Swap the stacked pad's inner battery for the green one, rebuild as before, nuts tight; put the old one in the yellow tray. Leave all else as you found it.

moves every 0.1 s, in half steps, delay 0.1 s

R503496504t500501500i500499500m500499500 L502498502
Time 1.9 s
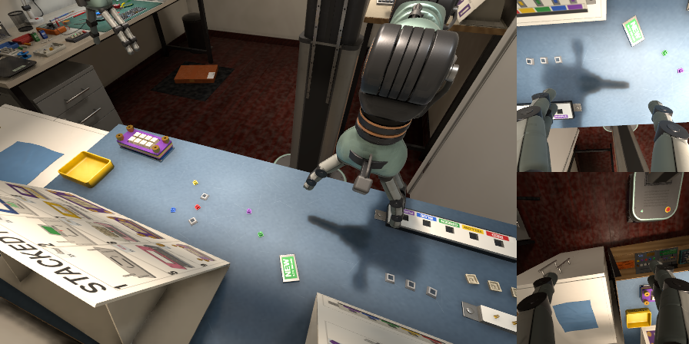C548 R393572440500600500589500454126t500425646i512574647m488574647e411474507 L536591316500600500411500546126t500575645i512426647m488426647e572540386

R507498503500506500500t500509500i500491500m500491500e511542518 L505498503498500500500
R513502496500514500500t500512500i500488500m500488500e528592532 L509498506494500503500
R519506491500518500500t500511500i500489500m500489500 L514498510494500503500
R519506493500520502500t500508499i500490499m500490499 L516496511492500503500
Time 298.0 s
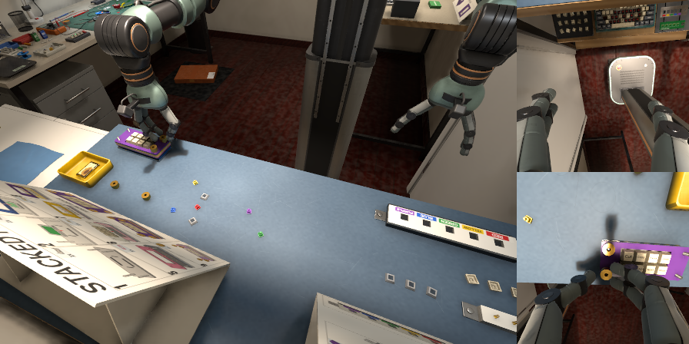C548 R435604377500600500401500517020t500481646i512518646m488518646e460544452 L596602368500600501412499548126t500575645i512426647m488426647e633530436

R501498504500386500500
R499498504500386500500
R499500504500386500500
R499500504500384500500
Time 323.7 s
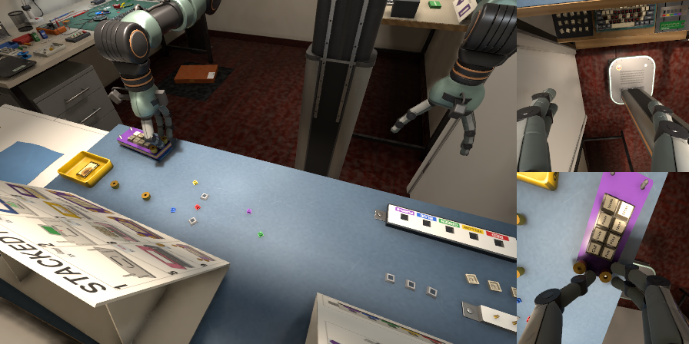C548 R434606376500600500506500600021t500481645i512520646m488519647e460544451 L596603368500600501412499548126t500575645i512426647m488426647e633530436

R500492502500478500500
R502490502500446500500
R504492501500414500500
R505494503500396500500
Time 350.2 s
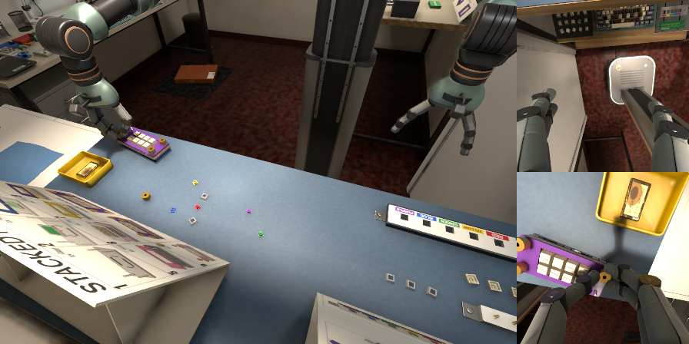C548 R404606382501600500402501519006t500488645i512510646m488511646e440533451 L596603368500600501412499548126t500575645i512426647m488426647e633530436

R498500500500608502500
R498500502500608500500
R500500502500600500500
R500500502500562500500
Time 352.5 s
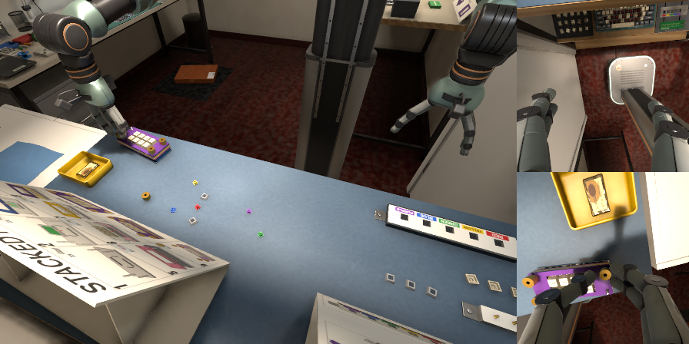C548 R404604382500600500412500547019t500481645i512518647m488518647e440532451 L596602368500600501412499548126t500575645i512426647m488426647e633530436

R503498504498388500500
R501498504498384500500
R499498504500386500500
R499498504500386502500
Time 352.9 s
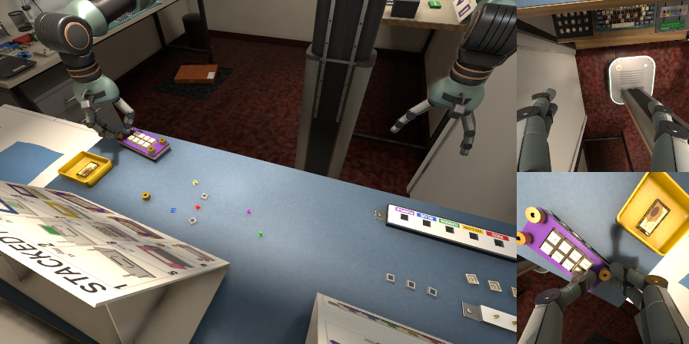C548 R404604383500600499407500464019t500481645i512518647m488518647e439532452 L596602368500600501412499548126t500575645i512426647m488426647e633530436

R499498504500386502500
R498498502500386500500
R498498502500388500500
R498498500500386500500
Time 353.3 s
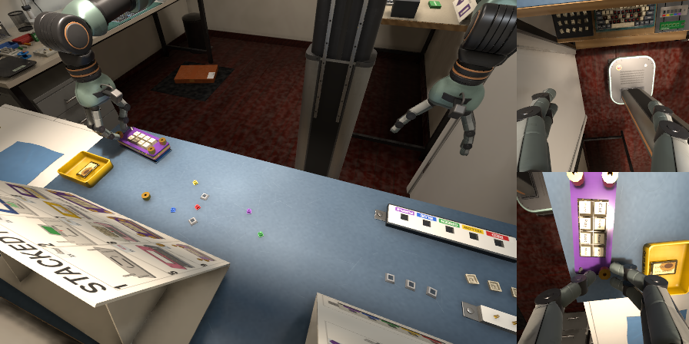C548 R403604383500600500467500406019t500481645i512518647m488518647e439531453 L596602368500600501412499548126t500575645i512426647m488426647e633530436

R498498500500384500500
R500498500500386500500
R500498500500386502500
R500498498500384502500
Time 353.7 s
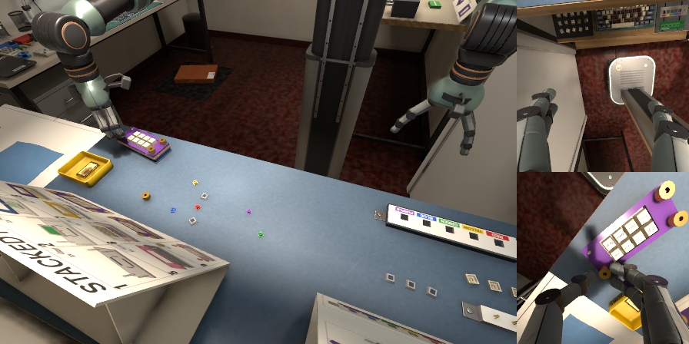C548 R402604383500600500550500413019t500481645i512518647m488518647e439531452 L596602368500600501412499548126t500575645i512426647m488426647e633530436

R499498496500384500500
R500498498500386500500
R502498498500386500500
R502498498500386500500
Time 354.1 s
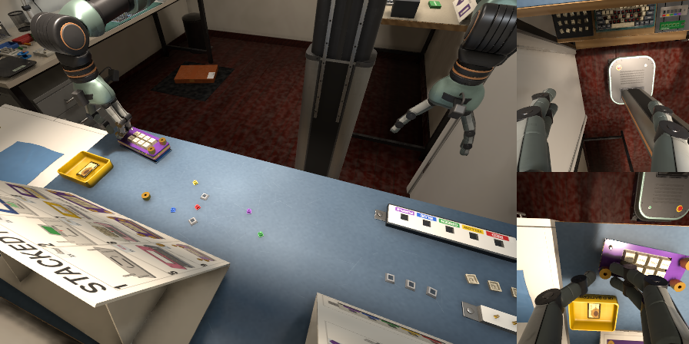C548 R402604383500600500598500483019t500481645i512518647m488518647e439532451 L596602368500600501412499548126t500575645i512426647m488426647e633530436

R502498498498386500500
R504500497498386500500
R504504497500410500500
R502508500500458500500
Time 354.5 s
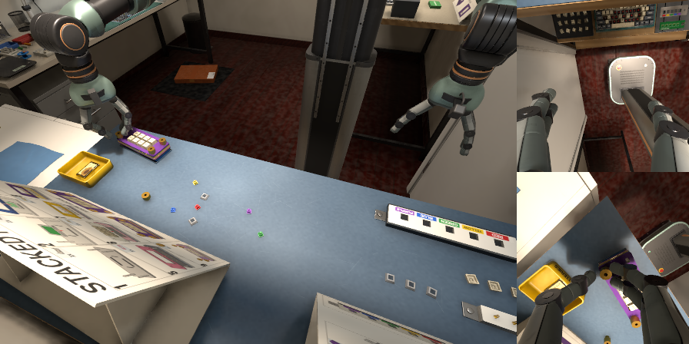C548 R402604382500600500577500564019t500481645i512518647m488518647e439532451 L596602368500600501412499548126t500575645i512426647m488426647e633530436

R502506500
R502502502
hold
hold
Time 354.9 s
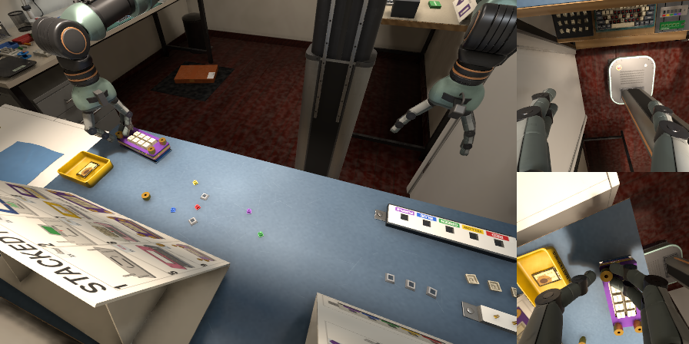C548 R402606382501600500564500577019t500481645i512518647m488518647e440533450 L596602368500600501412499548126t500575645i512426647m488426647e633530436

hold
Rt500505500i500494500m500494500
hold
Rt500505500i500494500m500494500
Rt500505500i500500499m500500499
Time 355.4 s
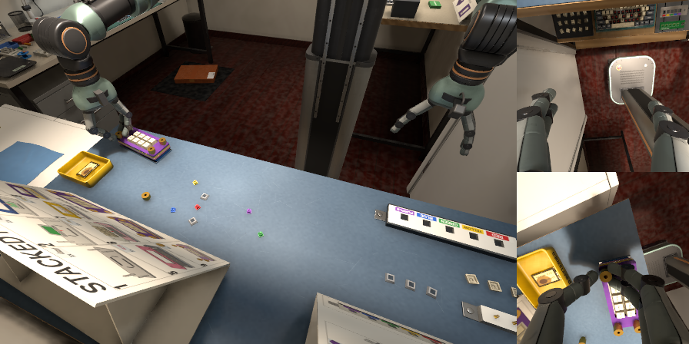C548 R402606382501600500564500577012t500485645i512514647m488514647e440533450 L596602368500600501412499548126t500575645i512426647m488426647e633530436

Rt500505500
Rt500503498i500495498m500495498
Rt500507496i500489497m500489497
Rt500512494i500485495m500484495
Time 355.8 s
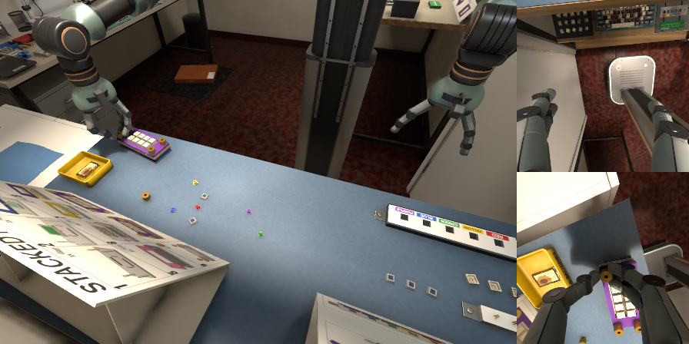C548 R402606382501600500564500577009t500488645i512514647m488515647e440533450 L596602368500600501412499548126t500575645i512426647m488426647e633530436

R502498500500524502500t500513494
R500498500500568502500
R498498502500598500500
R498498502500608500500m500489496
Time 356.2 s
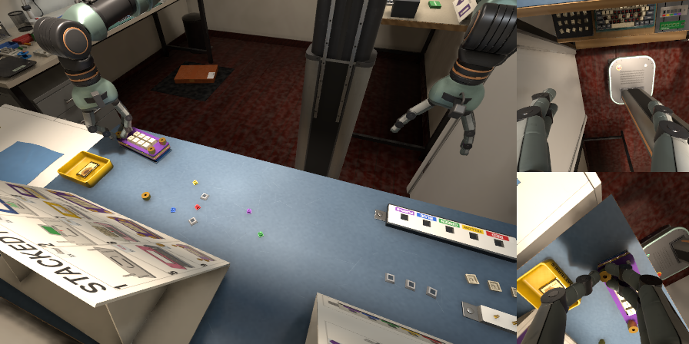C548 R402606382500600500585500552006t500488645i512511646m488511646e440533450 L596602368500600501412499548126t500575645i512426647m488426647e633530436

R499498504500608500500
R501498504500608500500
R501498504500608500500
R503498504500610500500
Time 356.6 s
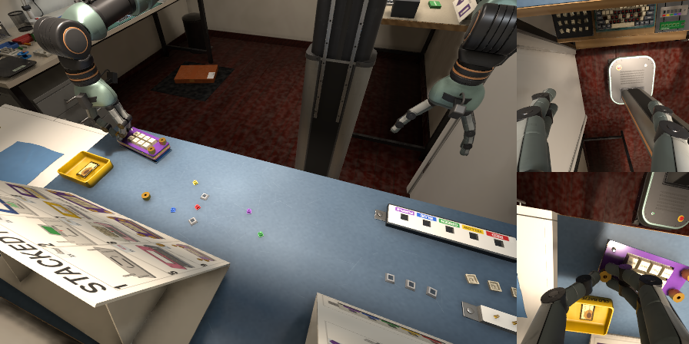C548 R402606383500600500596500473006t500488645i512511646m488511647e440532451 L596602368500600501412499548126t500575645i512426647m488426647e633530436

R503498504500606500500
R503498504500606500500
R505498503500610500500t500511495i500491497m500490496
R504498501500610500500
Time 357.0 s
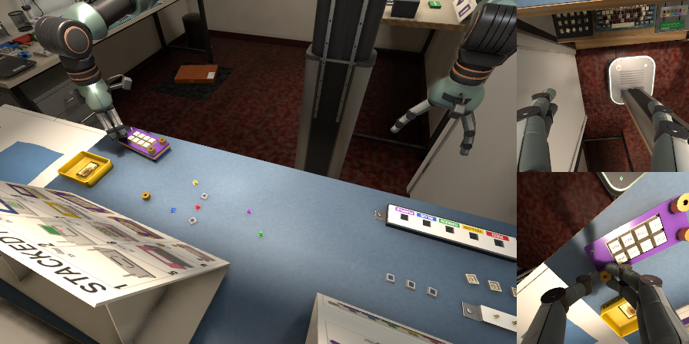C548 R403606383500600500546500411006t500488645i512511646m488511647e440532452 L596602368500600501412499548126t500575645i512426647m488426647e633530436

R504498501500606500500t500513494i500490496m500489495
R504498501500606500500t500511495i500490496m500490496
R504498499500606500500
R506498499500608500500t500509496i500492497m500493497
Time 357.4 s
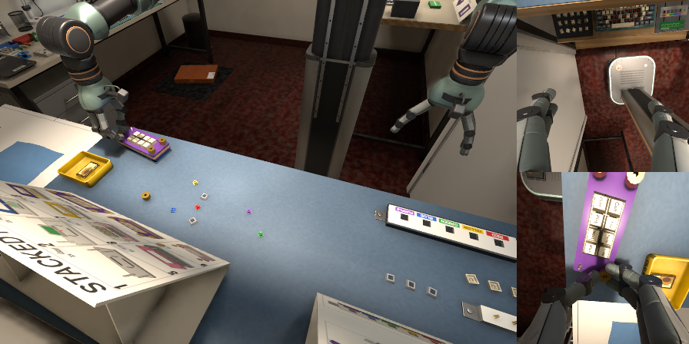C548 R403606383500600500467500405006t500488645i512512647m488511647e440532452 L596602368500600501412499548126t500575645i512426647m488426647e633530436

R504498499500606500500
R504498497500610498500t500510495m500492497
R504498497500608500500t500512495i500491497m500490496
R504498497500606500500t500514494i500490496m500489496
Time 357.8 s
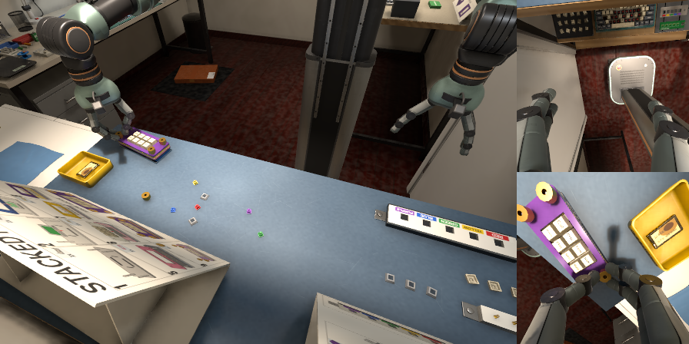C548 R404606383500600500409500459007t500488645i512511646m488512647e440533452 L596602368500600501412499548126t500575645i512426647m488426647e633530436

R502498498500606500500i500489496
R501498496500606500500
R501498496500608500500t500509496i500493497m500492497
R499498496500610500500t500511495i500492497m500491496
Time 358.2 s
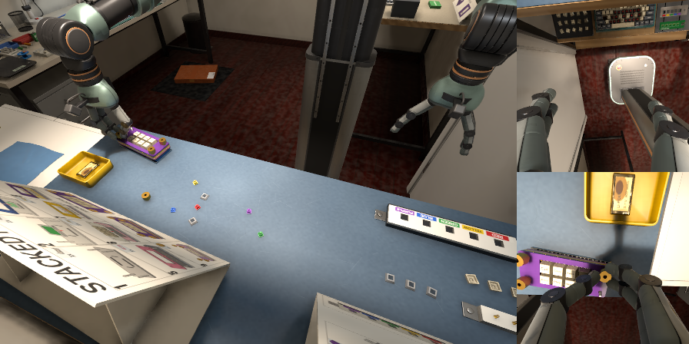C548 R404606382500600500407500538006t500488645i512511647m488512647e440533451 L596602368500600501412499548126t500575645i512426647m488426647e633530436

R500498498500608500500t500512494i500490496m500490495
R498498498500608500500t500514494i500489496m500488495
R498498498500582500500
R500498500500540500500t500512494i500490496m500490496
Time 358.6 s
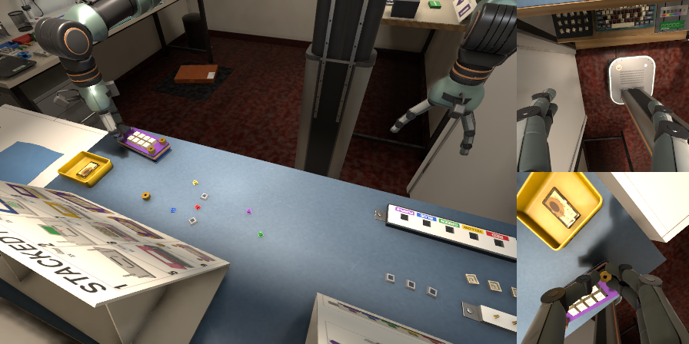C548 R403606382501600500462500592006t500488645i512511647m488511646e440533450 L596602368500600501412499548126t500575645i512426647m488426647e633530436

Rt500513494i500489496m500489496
Rt500511495i500491497m500490497
R500498500500500502500t500509496i500492497m500492497
hold
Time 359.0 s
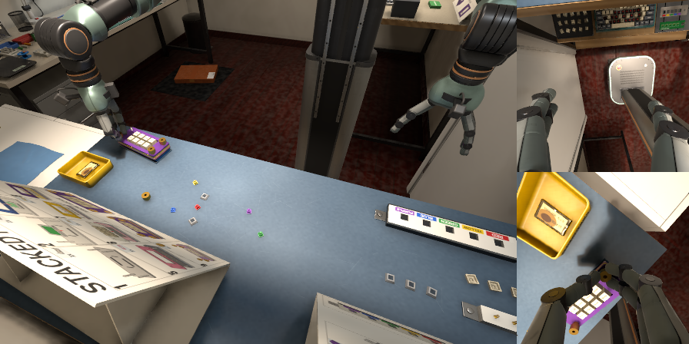C548 R403606382500600500471500596006t500488645i512512647m488512647e440533450 L596602368500600501412499548126t500575645i512426647m488426647e633530436

Rt500510496
Rt500505498i500496499m500495499
Rt500501500i500499500m500500501
R502498500t500499500i500502500m500502500
R502498500t500497500i500503500m500502500
Rt500496499i500504499m500503499
Rt500495499i500505499m500505499
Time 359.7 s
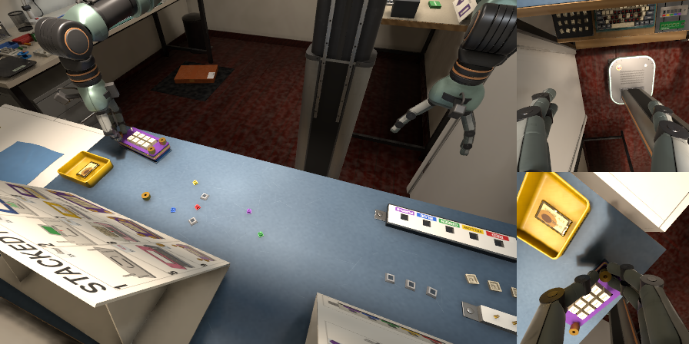C548 R403606382500600500471500596012t500486645i512514647m488515647e440533450 L596602368500600501412499548126t500575645i512426647m488426647e633530436

Rt500497500
Rt500498501
R502496502500494500500t500499501i500501500m500501500
R502492502500484500500
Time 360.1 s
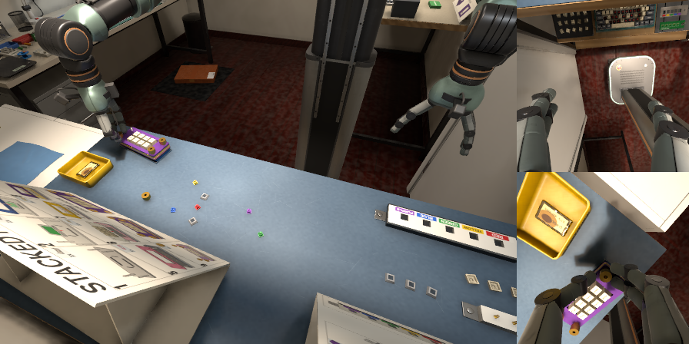C548 R403606381500600500471500596020t500482645i512518646m488519646e440533450 L596602368500600501412499548126t500575645i512426647m488426647e633530436

R502490502500456500500m500499500
R502490502500418500500
R503494504500394500500
R505496503500388500500
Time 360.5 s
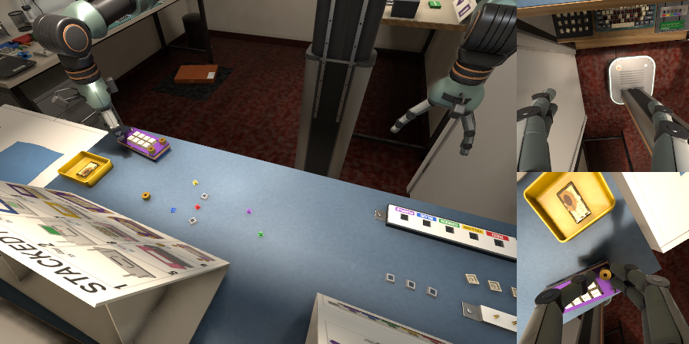C548 R403604382500600500432500573020t500481646i512518646m488518646e440532451 L596602368500600501412499548126t500575645i512426647m488426647e633530436

R505498503500386500500
R503498504500386500500
R501498504500386500500
R501498504500386500500
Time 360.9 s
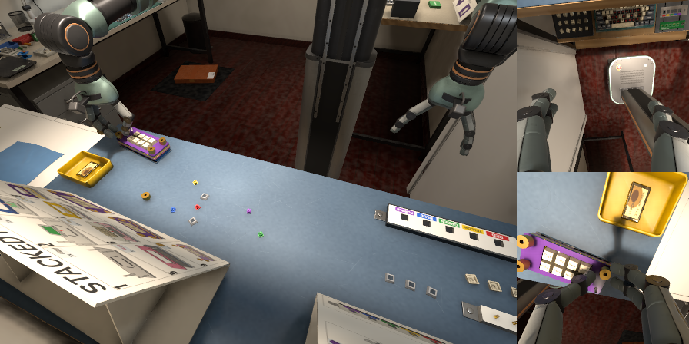C548 R404604382500600500400500496020t500481646i512518646m488518646e440532452 L596602368500600501412499548126t500575645i512426647m488426647e633530436

R501498504500386500500
R501498504500386500500
R499498504500386500500
R498498502500388500500
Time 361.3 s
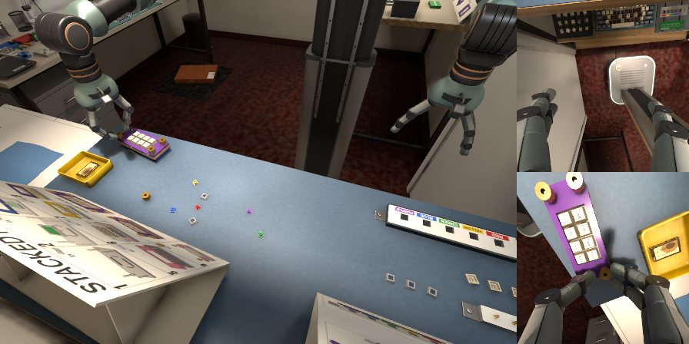C548 R404604383500600500439500421020t500481646i512518646m488518646e439532452 L596602368500600501412499548126t500575645i512426647m488426647e633530436

R498498502500386500500
R498498500500386500500
R498498500500386500500
R498498498500386500500
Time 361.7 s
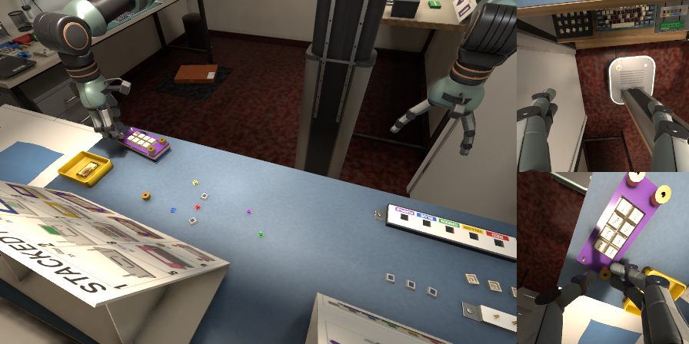C548 R403604383500600500520500402020t500481646i512518646m488518646e439531453 L596602368500600501412499548126t500575645i512426647m488426647e633530436

R498498498500384500500
R500498498500386500500
R500498498498384500500
R500498498498384500500
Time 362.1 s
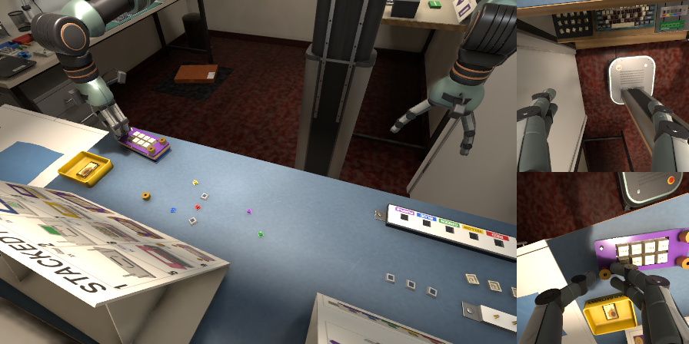C548 R402604383501600500587500451020t500481646i512518646m488518646e439532452 L596602368500600501412499548126t500575645i512426647m488426647e633530436

R502498498500384502500
R502498498500386502500
R504498497500386500500
R504500497500384500500
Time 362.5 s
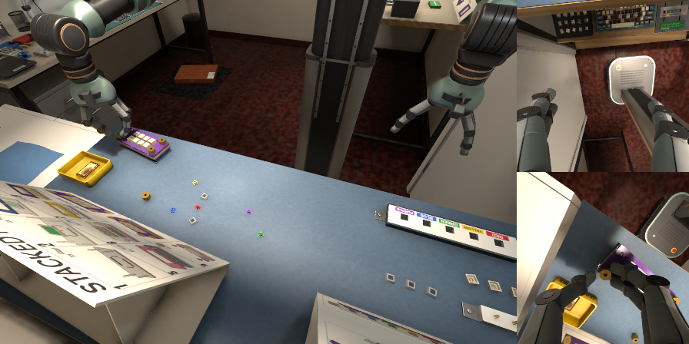C548 R402605382500600500594500535020t500481646i512518646m488518646e439532451 L596602368500600501412499548126t500575645i512426647m488426647e633530436

R504504497500412500500
R502508500500458500500
R502506502
R502502502
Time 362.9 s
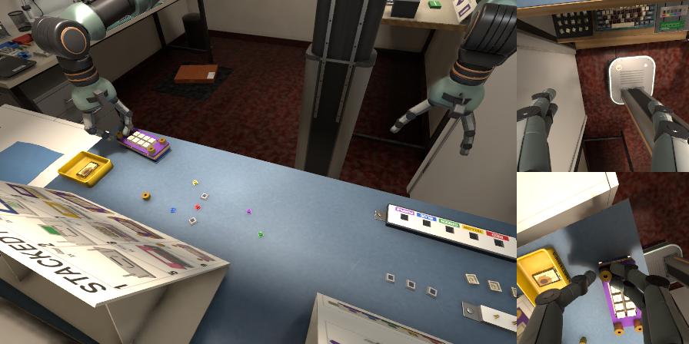C548 R402606382500600500564500577020t500481646i512518646m488518646e440533450 L596602368500600501412499548126t500575645i512426647m488426647e633530436

hold
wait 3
Rt500505500i500496500m500495500
hold
Rt500505500m500495500
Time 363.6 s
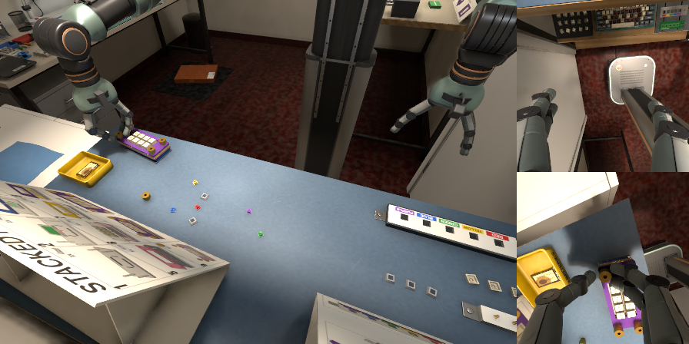C548 R402606382500600500564500577019t500482646i512518646m488517647e440533450 L596602368500600501412499548126t500575645i512426647m488426647e633530436

Rt500505500i500496500m500495500
Rt500503500i500496500m500500499
Rt500500499
Rt500506497i500497499m500495498
Rt500511495i500494497m500490497
